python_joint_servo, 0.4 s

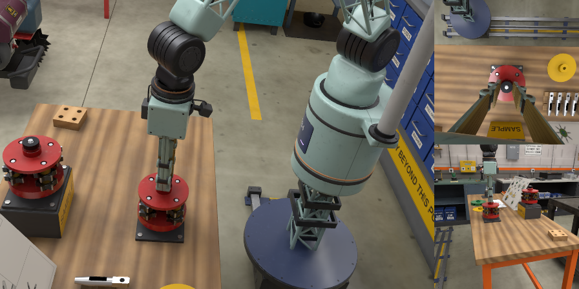R joints -38 35 108 0 37 -135, 608 450 158, 0 0 -100, 12 99 0, 35. Torso joints 164. Camera 615 1255 924, -11 -77 -63, -99 4 13
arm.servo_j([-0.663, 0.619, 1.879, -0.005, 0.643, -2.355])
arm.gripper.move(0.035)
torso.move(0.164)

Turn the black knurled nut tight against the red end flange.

arm.servo_j([-0.662, 0.619, 1.879, -0.005, 0.644, -2.282])
arm.gripper.move(0.000)
